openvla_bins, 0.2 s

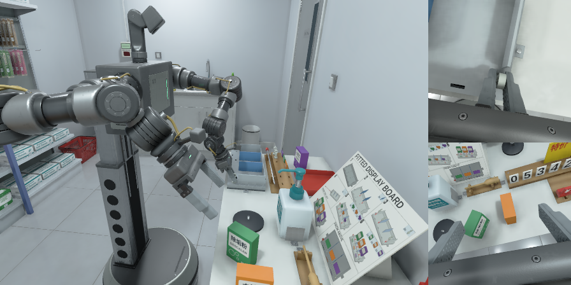R 3 121 539, 68 72 17, -17 37 -91, 110. L 95 170 1126, 46 84 29, -12 38 -92, 11. Base. Camera 607, 1 -93 -38

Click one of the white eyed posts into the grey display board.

128 128 128 128 128 128 255 128 128 128 128 128 128 0 128 128 128
